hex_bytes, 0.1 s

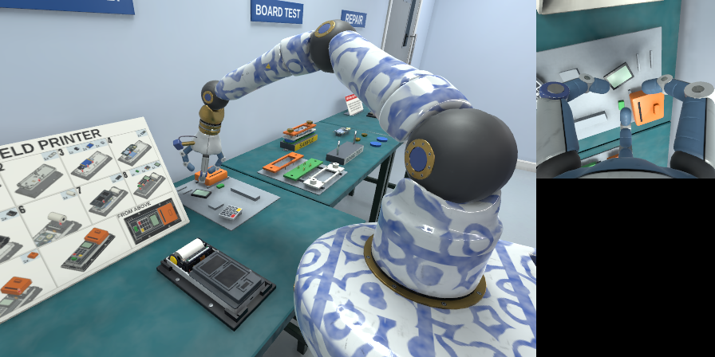R -197 394 793, -25 96 8, -19 -13 97, 48, tips 0 -32 133, 28 16 133, -27 16 133. Base. Camera 469, 1 45 89, 100 -2 0

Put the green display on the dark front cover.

7F37FF825800800800A8A800800800800800800800800800800800800
